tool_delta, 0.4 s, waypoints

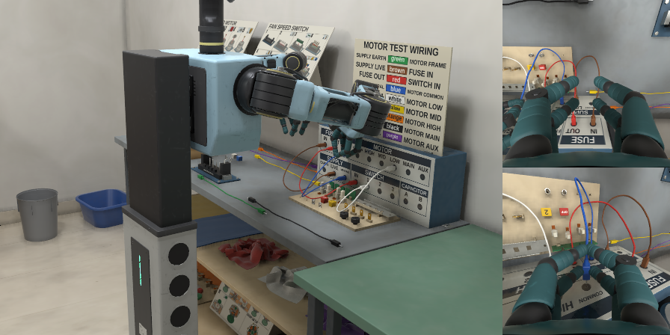R 289 472 1836, -21 92 34, -48 -40 78, 0, tips 18 -4 129, 19 5 130, -19 11 131, -19 -11 131. L 141 421 1930, 0 100 0, -51 0 86, 19, tips 18 18 131, 19 -18 131, -19 -18 131, -19 17 131. Base. Camera 1437, 0 27 96, 100 -1 0

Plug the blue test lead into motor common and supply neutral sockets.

R488500512498499500500t500522486i500466473m500462473r500538473 L500500500500500500501t500500500i500500499m500500500r500500500 B500500500
